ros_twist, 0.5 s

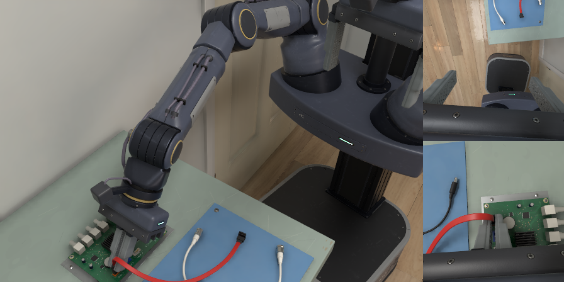R 789 -13 834, 55 10 -83, 18 -98 0, 5. L 468 194 1165, 0 0 -100, 0 -100 0, 110. Camera 953 400 1488, -51 -54 -67, -72 69 0

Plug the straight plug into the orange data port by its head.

right_twist: {linear: {x: 0.004, y: 0.000, z: 0.016}, angular: {x: 0.00, y: 0.00, z: 0.00}}
right_gripper: {position: 0.000}
left_twist: {linear: {x: 0.001, y: 0.000, z: 0.000}, angular: {x: 0.00, y: 0.00, z: 0.00}}
left_gripper: {position: 0.110}
